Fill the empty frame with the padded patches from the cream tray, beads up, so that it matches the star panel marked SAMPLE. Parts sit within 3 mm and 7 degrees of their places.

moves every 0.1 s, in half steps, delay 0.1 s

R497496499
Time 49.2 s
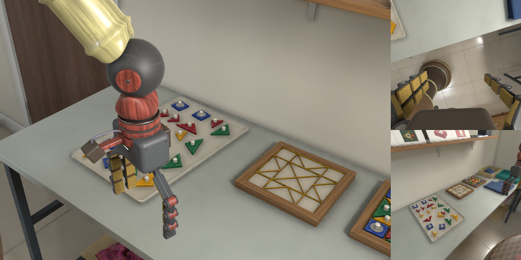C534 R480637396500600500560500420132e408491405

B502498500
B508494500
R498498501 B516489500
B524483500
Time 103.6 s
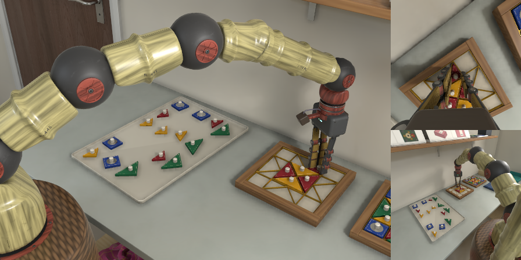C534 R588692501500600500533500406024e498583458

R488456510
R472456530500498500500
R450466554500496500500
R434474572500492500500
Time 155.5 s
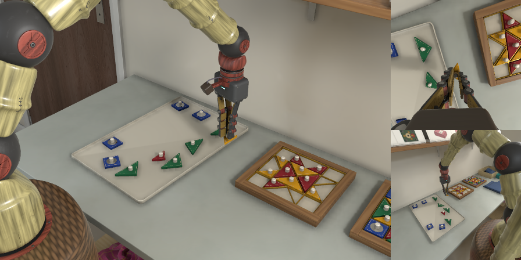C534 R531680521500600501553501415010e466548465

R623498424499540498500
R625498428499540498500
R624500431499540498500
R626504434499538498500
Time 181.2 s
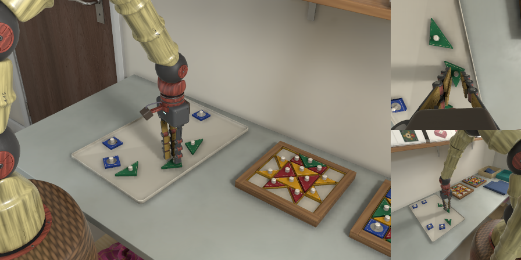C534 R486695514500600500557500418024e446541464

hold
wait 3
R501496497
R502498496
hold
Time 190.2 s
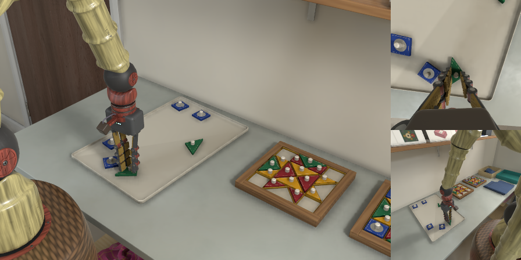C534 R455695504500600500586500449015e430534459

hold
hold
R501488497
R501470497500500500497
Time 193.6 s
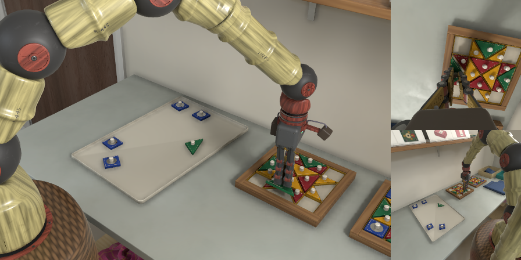C534 R559686479500600500544500590010e480553445

hold
R498508501500498500500
R500522500500496500500
R498528501
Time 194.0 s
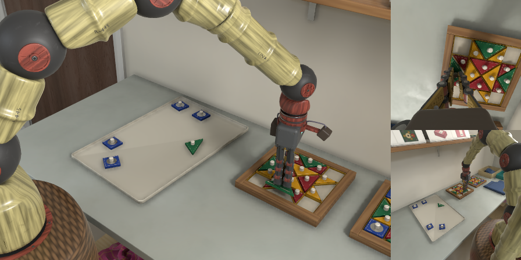C534 R559688479500600500543500590010e481554446

R500520500
R497512499
R496508498
hold
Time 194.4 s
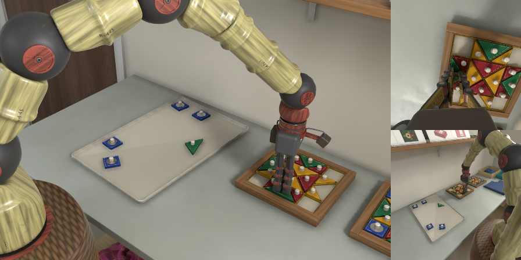C534 R559692479500600500543500590010e482556446

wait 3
R498500501500500500513
Re512500507
hold
hold
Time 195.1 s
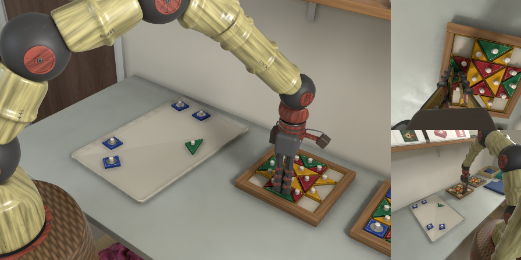C534 R559692479500600500543500590010e483556446

hold
hold
hold
hold
hold
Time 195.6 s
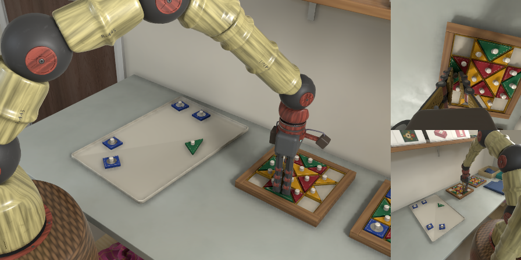C534 R559693479499600500543500590020e483556447

R496494498
R498486497
R499470498
R489458509
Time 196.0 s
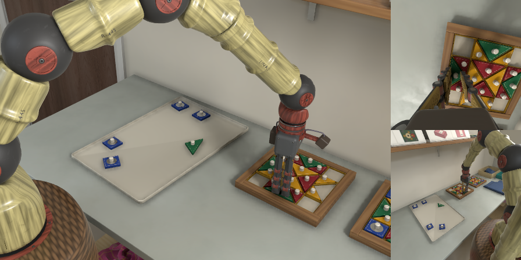C534 R559691479500600500543500590023e482555446

R470458527500502500500
R445468548500506500500
R428474566500510500500
R416480579500514500500
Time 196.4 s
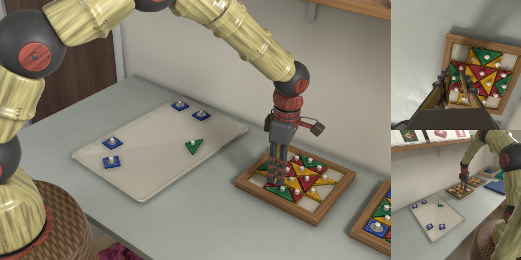C534 R552684485500600500545500589023e475549449

R407482587500518500500
R402488591500520500500
R400494592501520502500
R402498591501518502500
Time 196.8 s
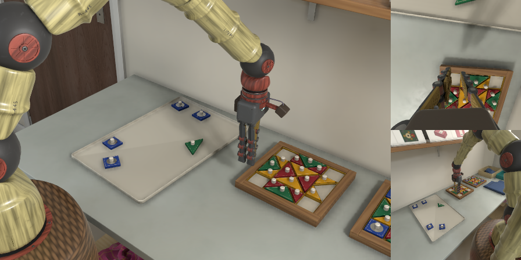C534 R533682503501600500556500583023e464544458

R402500591501518502500
R403506590501520502500
R407510585501520502500
R419516574501518502500
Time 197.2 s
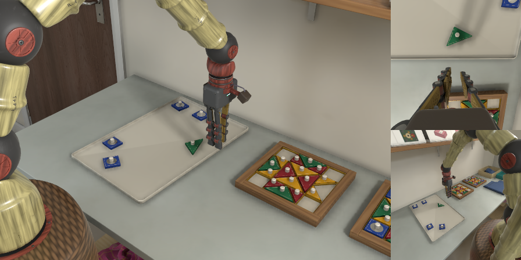C534 R513683522501600499567500574023e455544467

R432520564503516501500
R450526547503512501500
R465528530501508502500
R481528515
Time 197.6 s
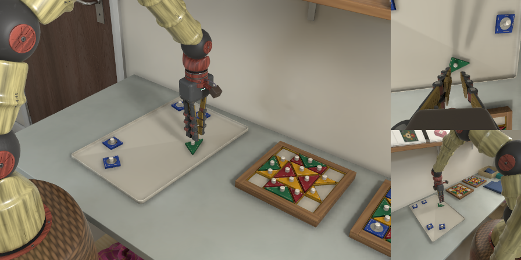C534 R500688534501600499574500567023e451547474

R492528505
R497526499503500501500
R501520497
R501512497
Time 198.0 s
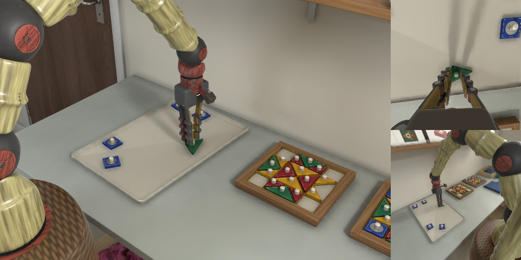C534 R498694536500600500575500566023e452550476

hold
hold
hold
hold
hold
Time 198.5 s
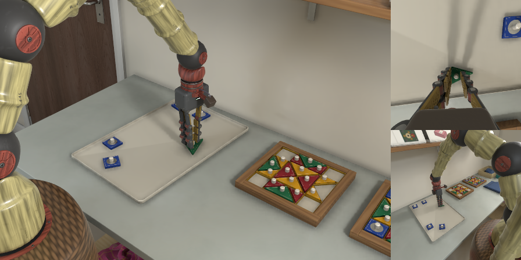C534 R498695536500600500575500566023e453551476

hold
R501496494
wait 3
R499498498500500500485
hold
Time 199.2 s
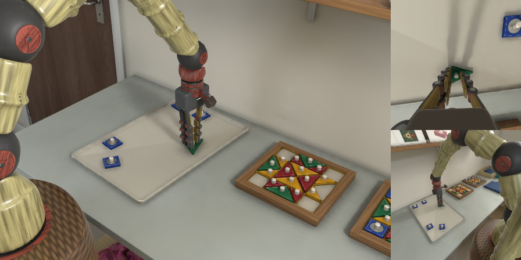C534 R499695536500600500575500566023e453550476

hold
hold
hold
hold
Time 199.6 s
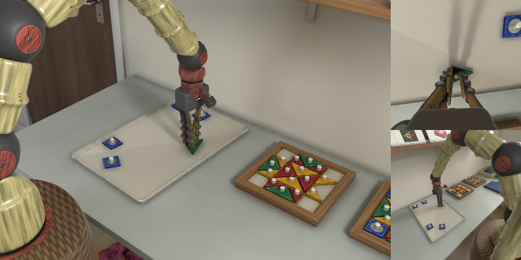C534 R499696536500600500575500566011e453551476

hold
hold
R501492497500500500497
R501476497
R502460496
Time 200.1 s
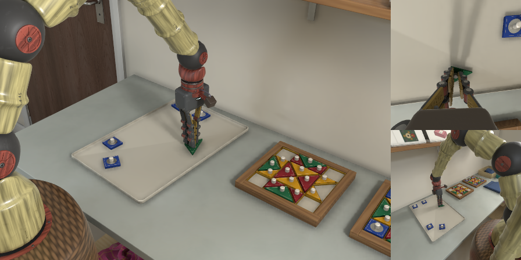C534 R499694536500600500575500566010e453550476

R517452486
R537454473500502500500
R564462458500506500500
R583468448500508500500
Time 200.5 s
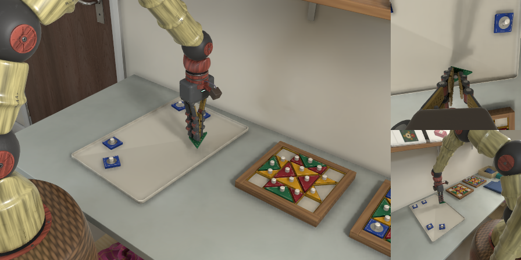C534 R506686531500600500576500565010e454546471

R596476439500508500500
R603478435500510500500
R605484431500510500500
R605486431499510498500
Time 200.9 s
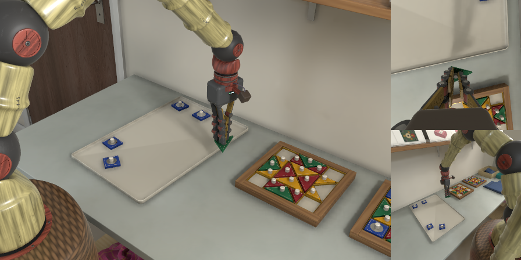C534 R526682519499600501580500560010e463547464

R605490431499510498500
R608492432499512498500
R608496432499512498500
R608500432499512498500
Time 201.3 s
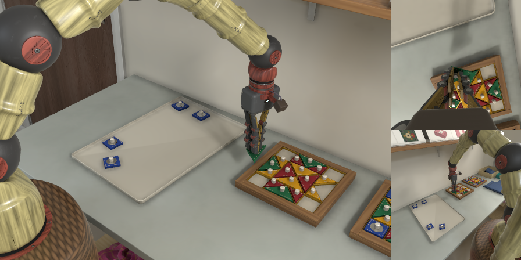C534 R548681505499600500584501554010e474552458

R608500432499510498500
R607502433499510498500
R603504435501510497500
R596508439501510497500
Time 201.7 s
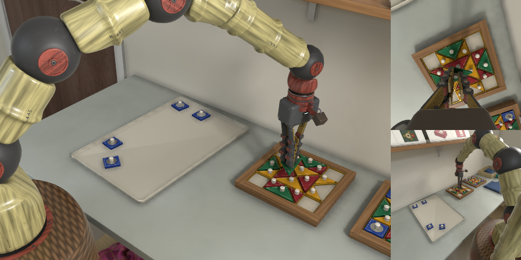C534 R570682492499600500588501547010e487561452

R582510446501510497500
R567512456499508498500
R547510469499506498500
R530506483
